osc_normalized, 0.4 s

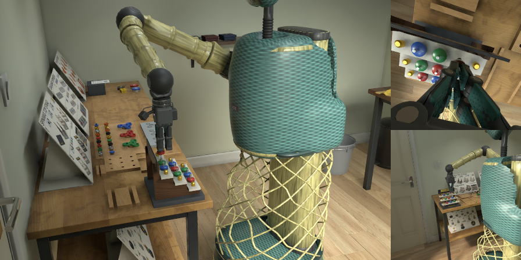R 579 150 160, 0 0 -100, -18 -98 0, 5. Base. Camera 1031 1366 711, -40 -84 -36, -90 44 -3

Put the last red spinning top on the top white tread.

[0.000, -0.010, -0.003, 0.000, 0.000, 0.000, 1.00, 0.000, 0.000, 0.000]
